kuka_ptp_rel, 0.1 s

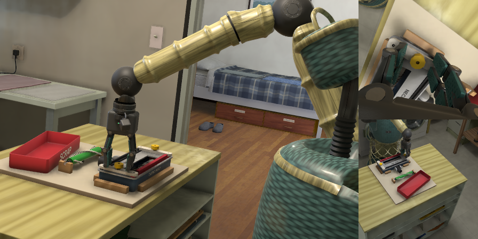R joints 150 -3 38 98 -19 -57 95, 659 121 95, 0 1 -100, 76 65 0, 51. Torso joints 439. Camera -547 1063 575, 70 -68 -22, -67 -73 11

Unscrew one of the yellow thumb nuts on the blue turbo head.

PTP_REL {A1 1.29, A2 -1.85, A3 -2.07, A4 0.12, A5 3.71, A6 0.69, A7 9.08}
